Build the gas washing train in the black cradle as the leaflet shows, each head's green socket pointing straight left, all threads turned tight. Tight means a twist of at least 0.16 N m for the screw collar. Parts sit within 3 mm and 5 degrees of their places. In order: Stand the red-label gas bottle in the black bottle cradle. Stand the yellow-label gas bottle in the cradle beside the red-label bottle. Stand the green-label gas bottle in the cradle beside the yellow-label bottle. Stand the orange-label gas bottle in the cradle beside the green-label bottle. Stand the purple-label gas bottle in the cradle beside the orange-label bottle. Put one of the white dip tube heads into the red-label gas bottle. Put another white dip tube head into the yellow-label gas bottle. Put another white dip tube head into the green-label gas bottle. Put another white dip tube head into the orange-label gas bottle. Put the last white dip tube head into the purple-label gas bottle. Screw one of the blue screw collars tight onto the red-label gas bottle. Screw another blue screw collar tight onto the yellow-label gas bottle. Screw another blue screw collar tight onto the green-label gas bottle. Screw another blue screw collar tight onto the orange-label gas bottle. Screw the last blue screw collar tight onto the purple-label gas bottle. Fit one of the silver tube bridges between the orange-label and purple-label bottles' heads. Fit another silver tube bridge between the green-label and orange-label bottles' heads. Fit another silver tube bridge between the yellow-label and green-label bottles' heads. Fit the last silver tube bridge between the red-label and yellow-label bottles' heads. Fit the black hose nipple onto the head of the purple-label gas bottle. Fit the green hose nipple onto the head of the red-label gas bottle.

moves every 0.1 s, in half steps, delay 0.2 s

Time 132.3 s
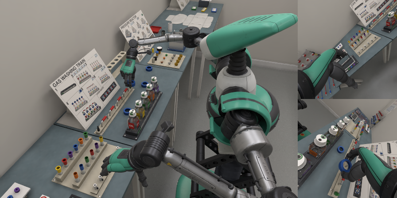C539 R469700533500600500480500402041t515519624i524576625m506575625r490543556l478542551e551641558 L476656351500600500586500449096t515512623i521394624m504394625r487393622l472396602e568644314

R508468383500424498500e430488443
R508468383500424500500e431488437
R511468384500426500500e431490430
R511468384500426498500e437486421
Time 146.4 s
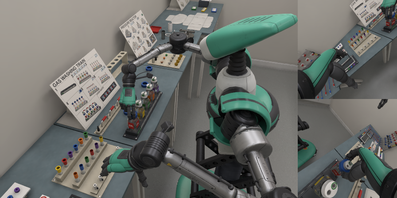C539 R474700468501600500477500403041t515519624i524574626m506575625r490542556l478542551e538639548 L476656351500600500586500449096t515512623i521394624m504394625r487393622l472396602e568644314

R500500500500580500500
R502500500500576500500e503474497
R502500500502578500500e493518498
R502500500502590500500
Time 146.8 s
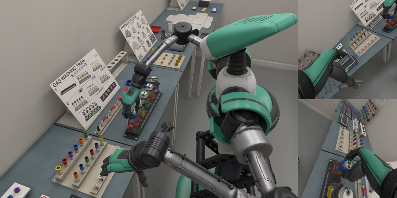C539 R474700468501600499428500430041t515519624i524574626m507575625r490543556l478542551e541629549 L476656351500600500586500449096t515512623i521394624m504394625r487393622l472396602e568644314

R500500500502602500500
R500500498502608500500
R501500498502610500500
R500500498502610500500e440502422
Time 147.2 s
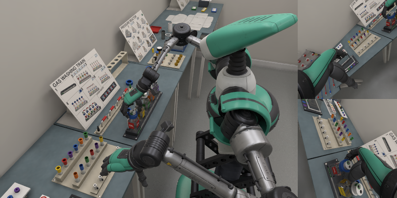C539 R474700468501600499401501486041t514519624i524574626m507575625r490543556l478542551e535632545 L476656351500600500586500449096t515512623i521394624m504394625r487393622l472396602e568644314

R501500498502610500500e441498410
R501500498501610498500e449494410
R502500500501606498500
R502500500501588498500e468506428
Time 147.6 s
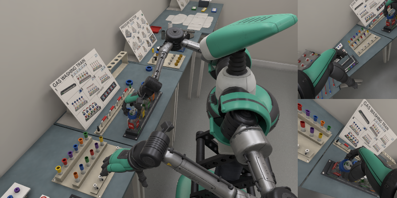C539 R474701468500600499418500557041t514519624i524574626m507575625r490543556l478542551e524632529 L476656351500600500586500449096t515512623i521394624m504394625r487393622l472396602e568644314

R502500500501570498500e477498440
R502500500501562498500
R502500500500560498500e488502458
R502500500500558498500t505532491e489494457
